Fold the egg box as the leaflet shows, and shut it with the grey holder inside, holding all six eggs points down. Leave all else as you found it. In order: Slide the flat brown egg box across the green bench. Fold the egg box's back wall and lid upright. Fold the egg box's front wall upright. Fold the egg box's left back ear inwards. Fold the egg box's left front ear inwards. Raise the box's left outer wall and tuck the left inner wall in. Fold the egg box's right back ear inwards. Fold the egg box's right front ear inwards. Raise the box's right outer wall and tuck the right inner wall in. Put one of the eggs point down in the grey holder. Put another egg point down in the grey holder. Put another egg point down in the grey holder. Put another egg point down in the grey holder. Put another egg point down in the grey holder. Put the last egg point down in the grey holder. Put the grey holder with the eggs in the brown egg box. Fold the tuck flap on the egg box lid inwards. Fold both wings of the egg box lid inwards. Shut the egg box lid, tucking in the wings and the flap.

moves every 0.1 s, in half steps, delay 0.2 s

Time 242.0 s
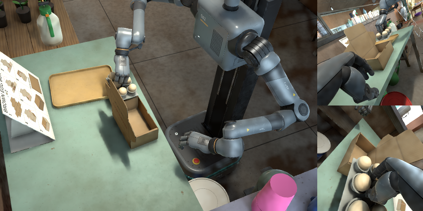C550 R471792529479598493517497401000t516536623i524554624m506545563r486543557e492740646 L546798450477593529590532469031t517477624i526429625m506430624r485429621e653766474

R540498413
R538498411
R537500410e487522412
R530504409
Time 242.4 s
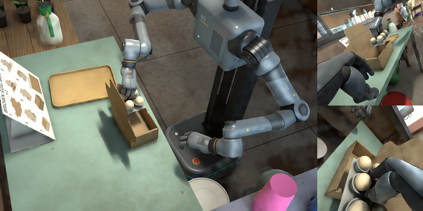C550 R481793508479598494517497402000t516536623i524554624m506545563r486543557e486752624 L546798450477593529590532469031t517477624i526429625m506430624r485429621e653766474

R523504414
R514502448
R505498483
hold
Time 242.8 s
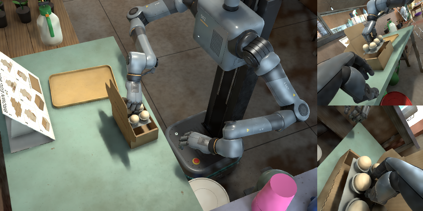C550 R486794491479597494517498402000t516536623i524555624m506545563r486543557e485754607 L546798449477593529590532469031t517477624i526429625m506430624r485429621e653766474

hold
hold
hold
R496522499501504493500
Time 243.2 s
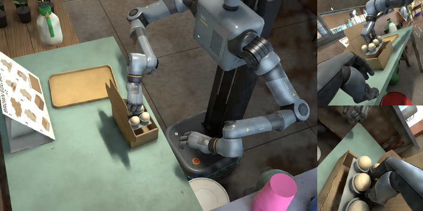C550 R486794491479597493517497402000t516536623i524555624m506545563r486543557e486754607 L546798450477593529590532469031t517477624i526429625m506430624r485429621e653766474

R492544501502508486500
R493556502502506489500
R497554500
R501554501
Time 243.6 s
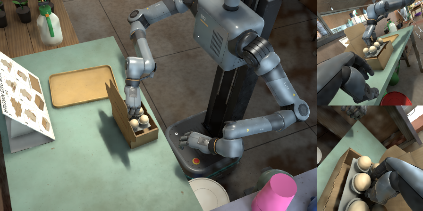C550 R485800491485599495513497401000t516536623i524555624m506545563r486543557e487756607 L546798449477593529590532469031t517477624i526429625m506430624r485429621e653766474

R501550501
R501542501
R500532500
R500526500
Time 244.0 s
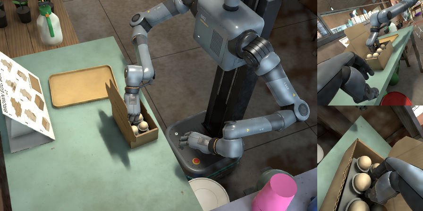C550 R485812491485599495513497401000t516536623i524555624m506545563r486543557e489761607 L546798449477593529590532469031t517477624i526429625m506430624r485429621e653766474

R500522503
R501512501t506519493i499484493
hold
hold
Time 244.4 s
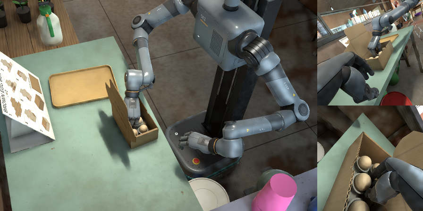C550 R485817491485599495513497401000t516536623i524554624m506545563r486543557e491763606 L546798449477593529590532469031t517477624i526429625m506430624r485429621e653766474

hold
R500502500t502509497i499492497
Rt500499500i500499500
Ri500501500
Rt500499500i500501500
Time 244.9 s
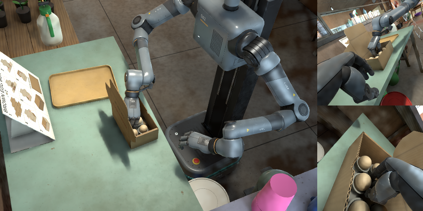C550 R485817491485599495513497401000t516536623i524555624m506545563r486543557e491763606 L546798450477593529590532469031t517477624i526429625m506430624r485429621e653766474

Rt501499500i500502500
Rt501497500i500503500
Rt501490500i501511500m500499505r500499504
Rt502482501i502519500r500498506
Rt503480500i502518500m500499510r500497507
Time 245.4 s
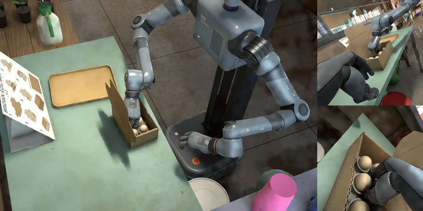C550 R485817491485599495513497401001t515534623i524557624m506545563r486543557e491764606 L546798450477593529590532469031t517477624i526429625m506430624r485429621e653766474

R500502500501500499500t502487500i501509500m500501508r500499505
Rt501492500m500501509r500500504
Rt500492501i500504501m500501508
R497504503500498500500m500501507r500500502
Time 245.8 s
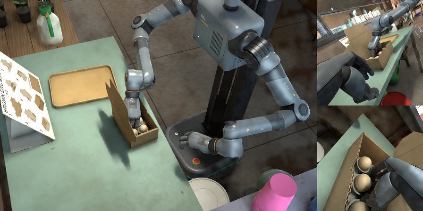C550 R485817490485599495514497401021t517521623i526571624m506544573r487540564e491763606 L546798450477593529590532469031t517477624i526429625m506430624r485429621e653766474

R497506503500494503500t501492501
R496506504500492506500i500504501
R496506504499492504500m500501503
R495506503499490504500t500492500
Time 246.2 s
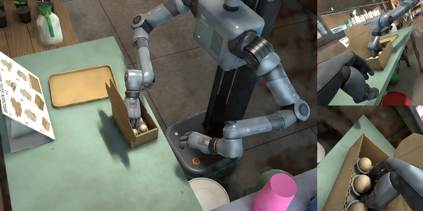C550 R486817490485599494516497401023t517519623i526573625m506544579r487540566e491763606 L546798449477593529590532469031t517477624i526429625m506430624r485429621e653766474

R495506503499490504500
R495504503499490504500i500502500
R496504504500490506500t498493501m500500499
R497492503500492503500m500499498
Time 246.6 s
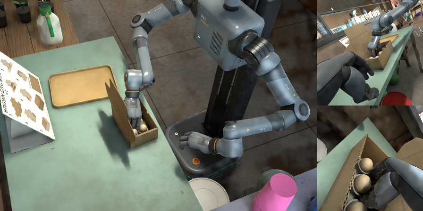C550 R485817490482598492523496403025t518518623i526574626m506545581r487540567e490762606 L546798449477593529590532469031t517477624i526429625m506430624r485429621e653766474

R497468503t499496501m500499498
R501444501t500501500i500499499m500499495
R507430504t501507499i500494499
R512422505t501514498i499487498r500500498
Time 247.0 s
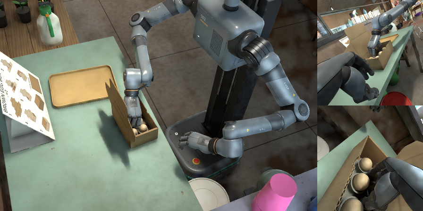C550 R485814491480598491528497404032t516512624i526576625m506544579r487540567e488760607 L546798449477593529590532469031t517477624i526429625m506430624r485429621e653766474

R515416510t500504499i500499500r500500501
R517412520r500500501e481460518
R519410533t500497501i501507501r500500501
R516428530
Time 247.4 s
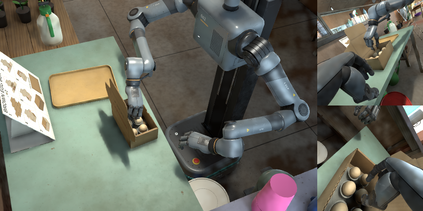C550 R487798492480597491528497404017t517522623i525567624m506544575r487540566e485754609 L546798450477593529590532469031t517477624i526429625m506430624r485429621e653766474

R508464515500500500500i500501500
hold
R499502499
hold
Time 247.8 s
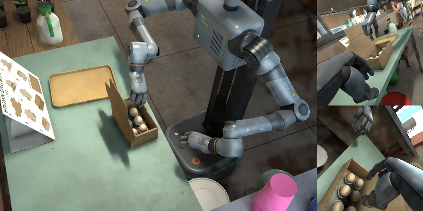C550 R490783497480597490528496404024t517519624i526574625m506544575r487540567e483748613 L546797450477593529590532469031t517477624i526429625m506430624r485429621e653766474

hold
hold
Rt500497500i500505501m500500503r500500501
Rt500487501i501516502m500503519r500498513
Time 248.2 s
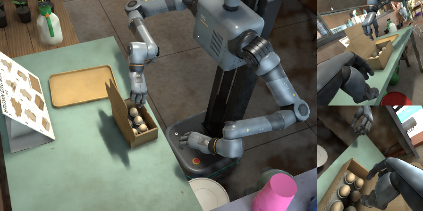C550 R490784497480597490528497404024t517519624i526574625m506544575r487540567e483748613 L546798449477593529590532469031t517477624i526429625m506430624r485429621e653766474

Rt500476500i502522501m500524541r500511538
Rt500474498i503526497m500555544r497547553
Rt500481498m500553530r495564540
Rt500489497m500537509r496549518
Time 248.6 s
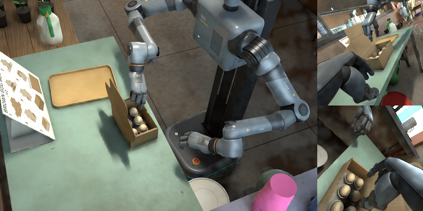C550 R490784497480597491528497404044t517507625i527588627m506547596r487538582e483748613 L546798449477593529590532469031t517477624i526429625m506430624r485429621e653766474

Rt500495499i500503500m500517500r498524500
Rm500510499r499512498
Ri500501500
hold
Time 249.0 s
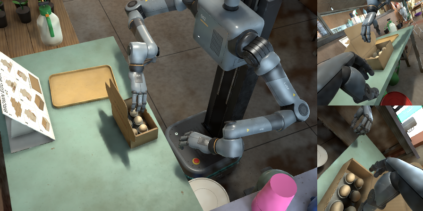C550 R490784497480597491528497404096t517487622i529605623m506601625r483598623e483748613 L546798449477593529590532469031t517477624i526429625m506430624r485429621e653766474

R499498499500502500500t500503501i499493501m500497500r500498500 L496498499501498499500
R493486496496514499500t500509501i499487501m500491500r501491500 L477490496508490497500
R487474497490528499500t500511502i499485501m500488500r501489500 L456480493517480493500
R484468494489534498500t500511501i499488500m500488500r501489500 L447474491521476492500
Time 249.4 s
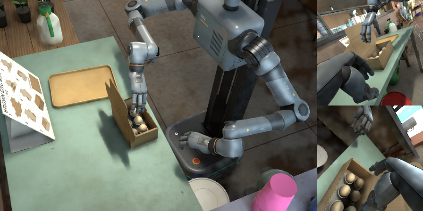C550 R490784497480597491528497404096t517488622i529605624m506607624r482606621e483748613 L546797449477593530590532470031t517477624i526429625m506430624r485429621e652766473

R484468494489536498500t500512500i499488500m500488500r501489500 L445472489521474492500
R484466494489536498500t500511500i499488500m500488500r501489500 L444474491521474492500
R485468492489534498500t500510500i499488500m500488500r501489500 L444474491521474492500
R485468492489534501500t500511500i499494500m500488500r501489500 L445474489521474492500
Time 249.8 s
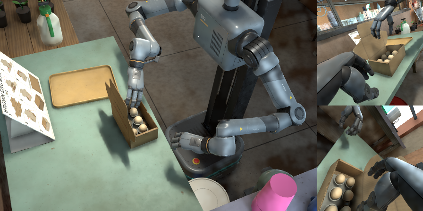C550 R486777496479597488505489401072t517501624i527587625m506592624r483592621e484750613 L535792448477589538595529490031t517477624i526429625m506430624r485429621e647766468

R484468494489536501500t500510500i500495500m500489500r501488500 L447474491521474492500
R485468492489536498500t500510500i500496500m500495500r500495500 L446476492519474493500
R485468492489534498500t500502500m500496500r500495500 L446474492519474493500
R484468494490534499500t500503500 L447474491521474492500
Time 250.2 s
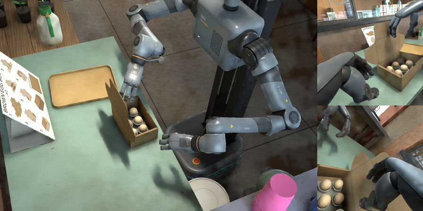C550 R483770494476596486478480404046t517514624i526576625m506577625r485578621e485753611 L523787446474584547597522513031t517477624i526429625m506430624r485429621e640765462

R484468494489536501500i500498500 L445474489521474492500
R483468493489536501500t500508498i500495499m500497499 L445476489521474492500
R485468492489534498500t500501500i500501500m500499500 L446476492521474492500
R485468492489534498500i500502500m500501500 L446474492519474493500
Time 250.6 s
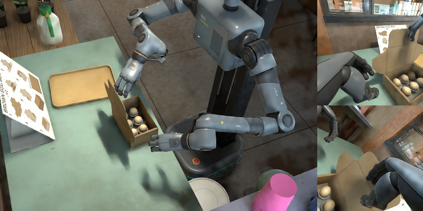C550 R479763493474595484454473416038t517519624i526573625m506573625r485573621e486755605 L511781444469578554593513534031t517477624i526429625m506430624r485429621e632765458

R484468491490536499500m500501501e499492462 L450476493519476493500
R484466491490536499500t500499500m500501500 L470486495512484495500
R485468492489536498500 L490494499
R487468494487534499500 L500498500
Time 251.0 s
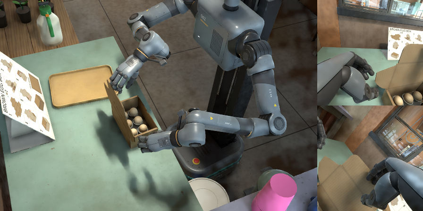C550 R476756491471594484433468433036t517520624i526573624m506573624r485573621e486755597 L500775442463572559585501552031t517477624i526429625m506430624r485429621e622764454

R487468494489532501500
R490480496494520500500
hold
hold
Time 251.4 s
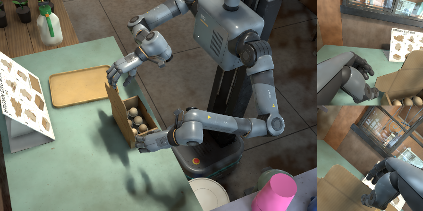C550 R472749489468593483418464456037t517520624i526573625m506573624r485573621e487753588 L498775441462571559584500554031t517477624i526429625m506430624r485429621e621764454

R501500501500500500500
R500504500
R491518495501500499500
R484536491
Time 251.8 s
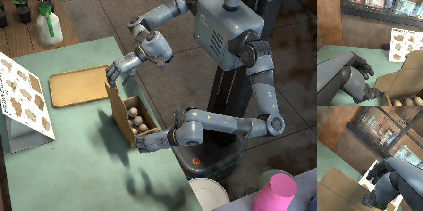C550 R472748489467593484417463458037t517520624i526573625m506573624r485573621e488753587 L498775441462571559584500554031t517477624i526429625m506430624r485429621e621764454

R480544490500502497500
R481540491e502506507
R488524495
R496508499500500500500
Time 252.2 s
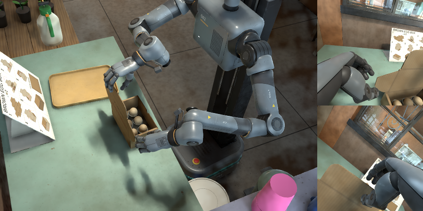C550 R469755487468594484416465459037t517520624i526573625m506573624r485573621e488755588 L498775441462571559584500554031t517477624i526429625m506430624r485429621e621764454

hold
hold
hold
hold
